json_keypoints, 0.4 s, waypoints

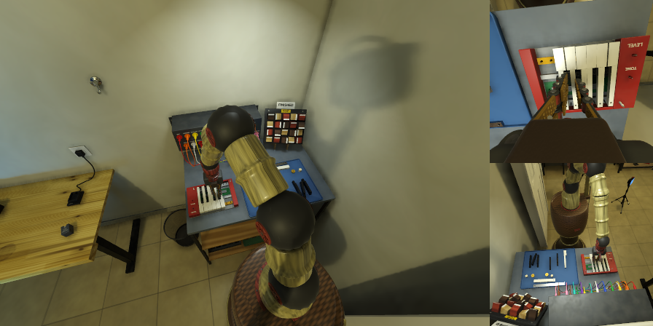R 572 -13 70, 0 0 -100, 37 93 0, 15. Base. Camera 44 149 963, 54 -36 -76, -55 -84 0
{"arm": {"points": [572.0, -12.7, 190.1, 565.6, -29.1, 70.1, 578.7, 3.8, 70.1]}, "base": [0.0, 0.0, 0.000]}

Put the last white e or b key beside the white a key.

{"arm": {"points": [546.0, -53.8, 214.7, 528.5, -64.7, 94.7, 563.0, -41.9, 94.7]}}
